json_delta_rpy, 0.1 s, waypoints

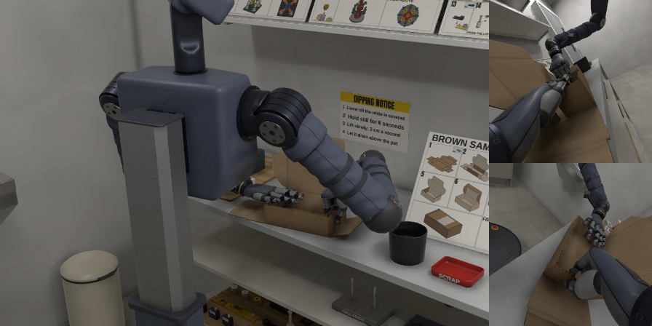R 455 -179 33, 0 2 -100, 2 100 2, 0, tips 14 40 123, 17 51 125, 6 45 62, -10 43 56, -22 42 51. L 461 15 -3, -8 -58 -81, -9 81 -57, 27, tips 54 -105 73, 26 -140 101, 4 -153 102, -18 -145 97, -40 -122 85. Base. Camera -1136 -872 878, 79 49 -36, 51 -86 -4

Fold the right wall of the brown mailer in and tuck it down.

{"right": {"position": {"x": 0.0, "y": -1.6, "z": 1.0}, "rotation": {"roll": -0.2, "pitch": 0.2, "yaw": 0.1}, "grip": 0.01, "thumb": {"thumb_x": 1.0, "thumb_y": 2.9, "thumb_z": -1.0}, "index": {"index_x": 0.5, "index_y": -3.0, "index_z": -1.0}, "middle": {"middle_x": 0.0, "middle_y": 0.0, "middle_z": -0.1}, "ring": {"ring_x": -0.1, "ring_y": 0.3, "ring_z": -0.1}, "little": {"little_x": 0.5, "little_y": -0.4, "little_z": 0.3}}, "left": {"position": {"x": -3.3, "y": 1.4, "z": -14.0}, "rotation": {"roll": 0.3, "pitch": 2.9, "yaw": -0.2}, "grip": 0.29, "thumb": {"thumb_x": 1.9, "thumb_y": 1.2, "thumb_z": 1.6}, "index": {"index_x": 0.4, "index_y": -2.9, "index_z": -3.7}, "middle": {"middle_x": 0.0, "middle_y": -0.1, "middle_z": -0.1}, "ring": {"ring_x": 0.3, "ring_y": -0.1, "ring_z": -0.4}, "little": {"little_x": -1.0, "little_y": 1.4, "little_z": 2.0}}}
